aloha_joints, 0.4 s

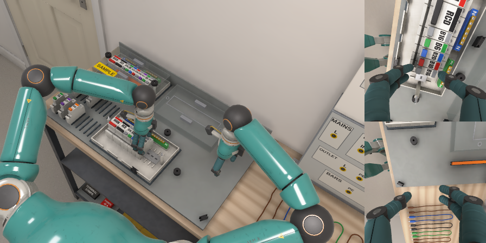R joints 145 89 -89 115 118 -97 73, 431 -253 188, 1 0 -100, 96 -28 1, 55, tips 0 -37 146, 12 36 147, -12 36 147. L joints 140 50 -94 101 -66 80 74, 471 32 91, -2 1 -100, 100 -3 -2, 53, tips 0 34 142, 12 -31 146, -12 -41 147. Torso joints 352. Base. Camera -137 -274 1126, 57 17 -80, 35 -93 6
[2.444, 0.869, -1.647, 1.758, -1.151, 1.397, 1.293, 0.42, 0.000, 0.034, 0.142, 0.012, -0.031, 0.146, -0.012, -0.041, 0.147, 2.525, 1.557, -1.548, 2.011, 2.055, -1.698, 1.277, 0.44, 0.000, -0.037, 0.146, 0.012, 0.036, 0.147, -0.012, 0.036, 0.147, 0.352, 0.000, 0.000, 0.000]

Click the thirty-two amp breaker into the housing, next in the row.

[2.448, 1.073, -1.629, 1.802, -1.139, 1.483, 1.156, 0.47, 0.000, 0.038, 0.145, 0.012, -0.038, 0.146, -0.012, -0.038, 0.147, 2.525, 1.556, -1.548, 2.011, 2.054, -1.698, 1.278, 0.44, 0.000, -0.036, 0.145, 0.012, 0.036, 0.147, -0.012, 0.036, 0.147, 0.352, 0.000, 0.000, 0.000]
